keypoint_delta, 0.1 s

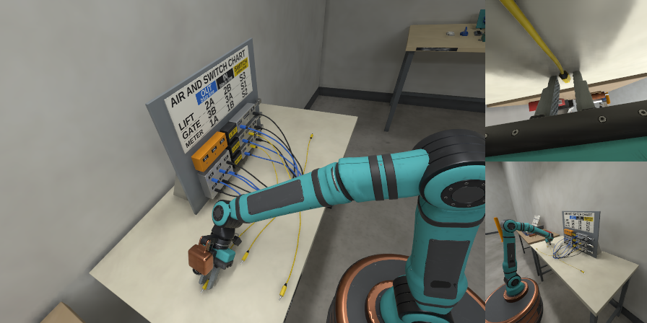R -213 740 300, -40 66 -64, 85 0 -53, 22. Camera 756, -9 65 75, 99 13 0

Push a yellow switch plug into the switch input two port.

R499500500519501489483501512
